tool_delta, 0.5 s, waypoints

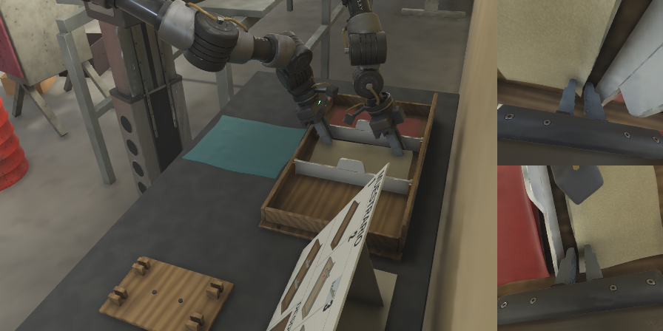R 168 708 1091, 43 88 -19, -40 0 -92, 15. L 342 709 1016, 43 89 -19, 40 0 92, 15. Base. Camera 734, -4 58 81, 100 7 0

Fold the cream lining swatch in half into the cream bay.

R500502500500500500500 L501498500500500500500 B500500500
